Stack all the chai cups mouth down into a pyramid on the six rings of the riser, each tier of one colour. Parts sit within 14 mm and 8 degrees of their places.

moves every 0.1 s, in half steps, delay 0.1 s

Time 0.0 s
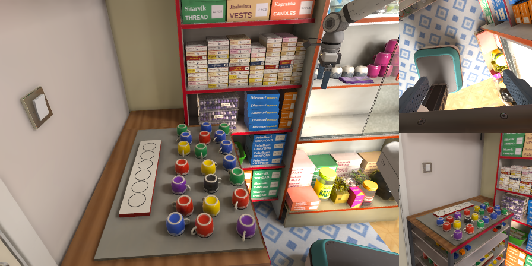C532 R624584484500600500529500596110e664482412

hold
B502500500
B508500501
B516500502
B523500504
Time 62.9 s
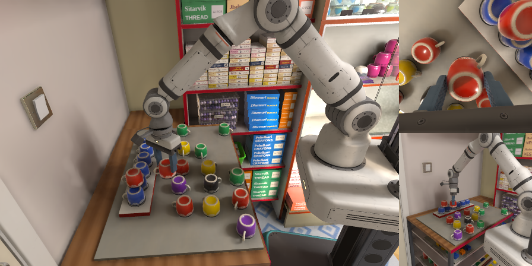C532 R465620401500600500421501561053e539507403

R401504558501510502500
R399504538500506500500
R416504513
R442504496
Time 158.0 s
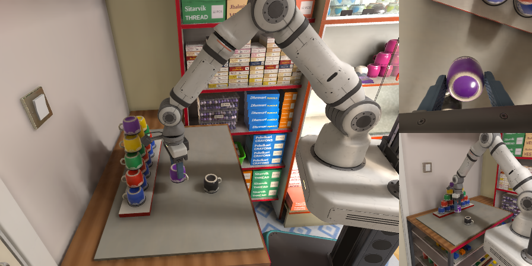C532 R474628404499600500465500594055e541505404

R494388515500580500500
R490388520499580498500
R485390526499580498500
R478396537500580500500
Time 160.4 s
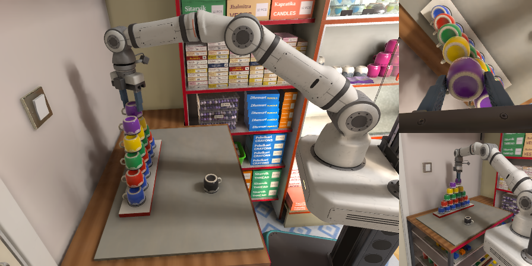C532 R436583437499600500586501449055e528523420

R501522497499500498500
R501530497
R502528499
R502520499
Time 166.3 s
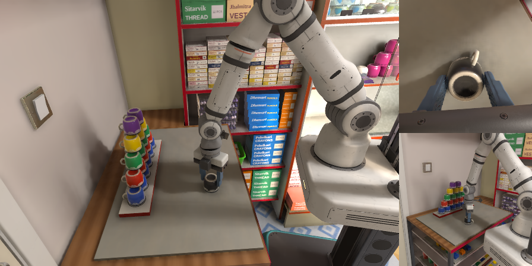C532 R503643405500600500585500447055e544502405

R478424511500460500500
R465414516500442500500
R458408520500430500500
R451408523500424500500
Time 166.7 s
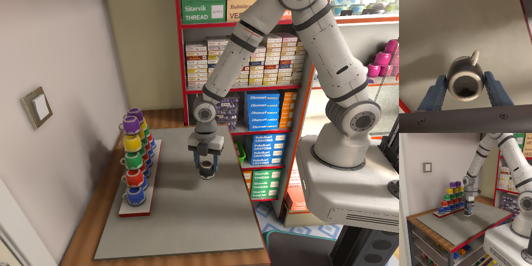C532 R498625408500600500598500480055e555494406

R447408526500422500500
R444412527500420500500
R442414528500420500500
R440418528500420500500
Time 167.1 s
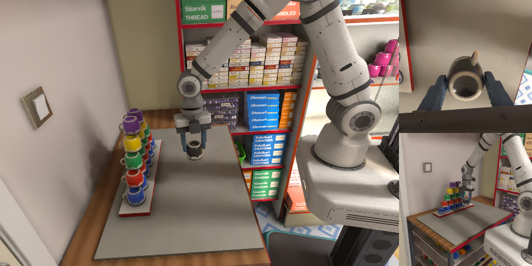C532 R488609412500600500596500528055e559492408

R438420529500422500500
R436422530500422500500
R434424530500422500500
R432426529500420500500
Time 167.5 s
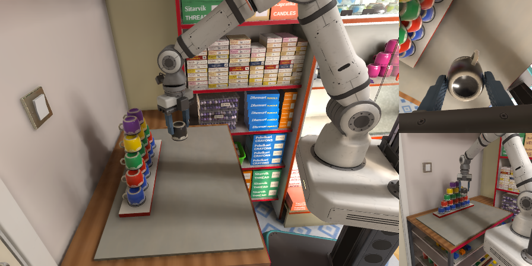C532 R474591419500600500563500578055e557493410

R429430528500420500500
R425434527500422500500
R422440526500422500500
R420448524500422500500
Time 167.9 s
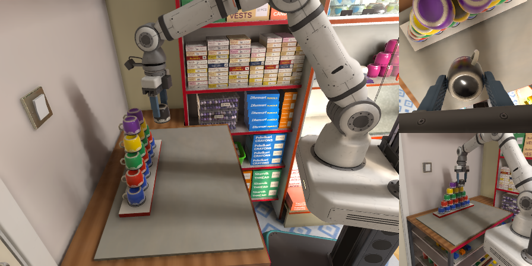C532 R460578424500600500514500599055e549499413

R418456521501424502500
R419470516501430502500
R424482512501438502500
R435492509500450500500
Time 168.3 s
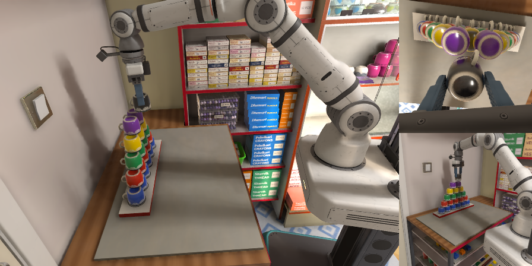C532 R444571428500600500466500594055e536512415

R451498506500464500500
R473500502
R489500499499494503500
hold
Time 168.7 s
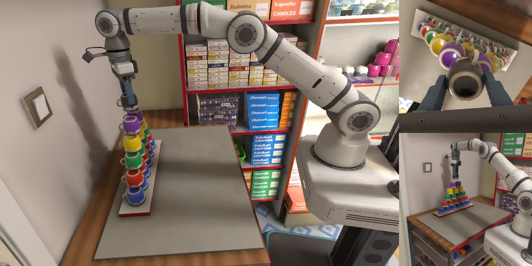C532 R437571428500600500451500587055e529521416

hold
hold
hold
R503510501
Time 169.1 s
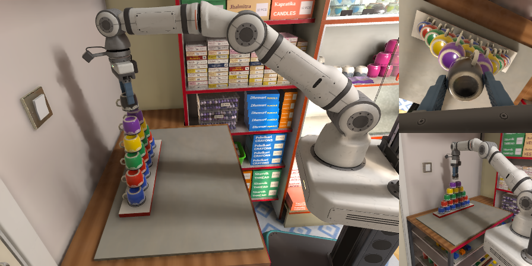C532 R437571428500600500451500587055e529521416

R503520501
R501528502
R501526502
R501520502
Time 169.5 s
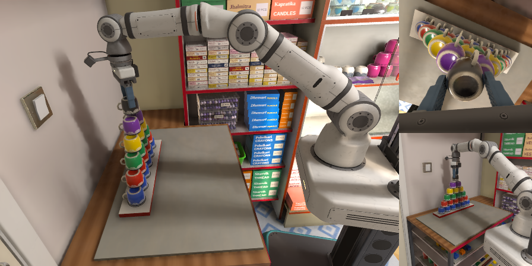C532 R437575428500600500451500587055e529520416

R502512499502500499510
R500504500502500499509
hold
R500500500
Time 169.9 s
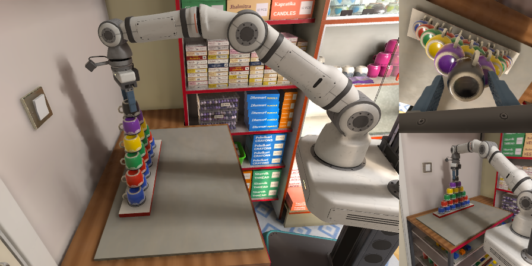C532 R437578429500600501451499587064e529520416

hold
hold
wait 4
R500486500
R503468501
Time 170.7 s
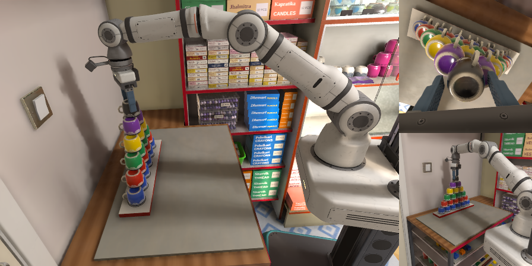C532 R437578429500600501451499587064e529520416

R506438506
R518422517
R543430541
R567454562
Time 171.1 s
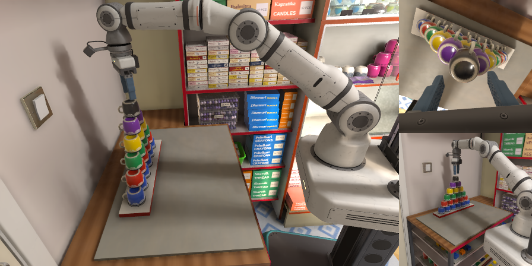C532 R441564432500600501451499587064e532517417

R585476577
R588490581
R586500581
R583504580
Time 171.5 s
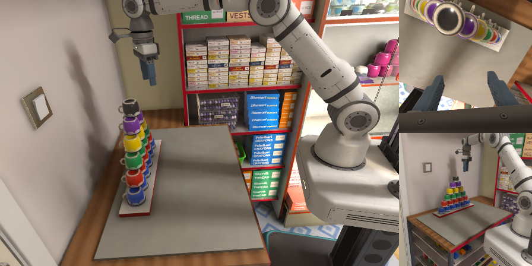C532 R457562448500600500451499587064e547503423

R579504575
R570504565
R552502548
R533502531
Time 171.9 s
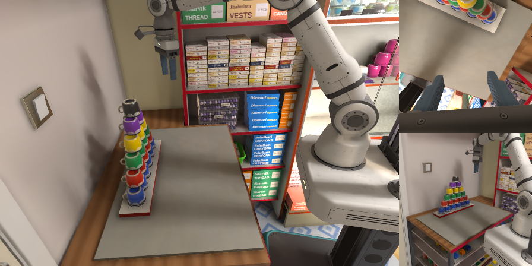C532 R470562460500600500451499587064e555497426

R515502514
hold
hold
hold
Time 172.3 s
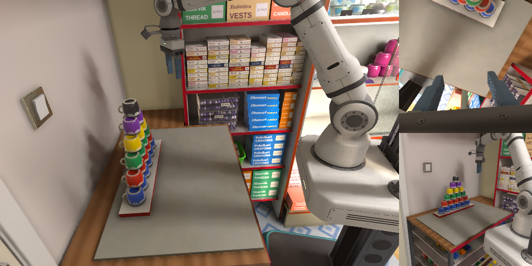C532 R473563463500600501451499587064e558495427

hold
hold
hold
hold
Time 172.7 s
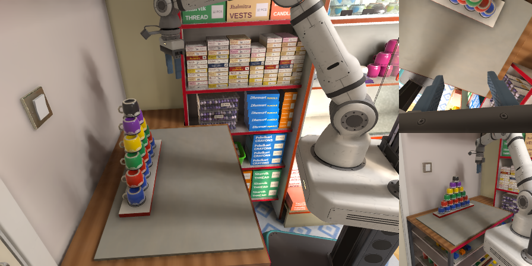C532 R473563463500600501451499587064e558495427

hold
hold
hold
hold
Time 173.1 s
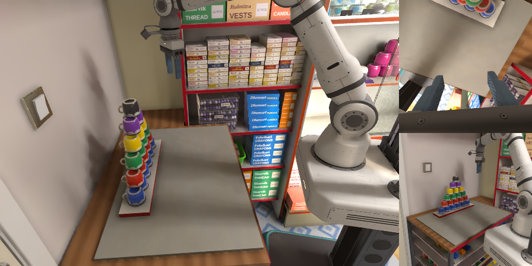C532 R473563463500600501451499587064e558495427

done
